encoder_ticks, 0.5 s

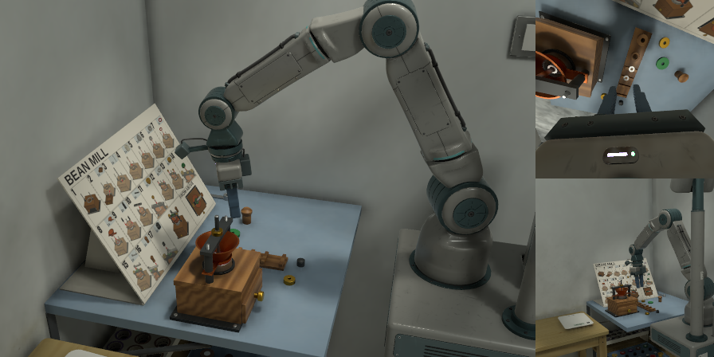R joints -15 22 -10 105 3 60 -18, 513 54 141, -10 -4 -99, 38 -93 0, 30. Torso joints 431. Camera 169 1090 767, 23 -86 -46, -97 -26 1
1872,2297,1935,3241,2077,2725,1849,30,431

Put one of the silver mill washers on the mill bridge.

1902,2360,1925,3343,2138,2498,1788,30,431
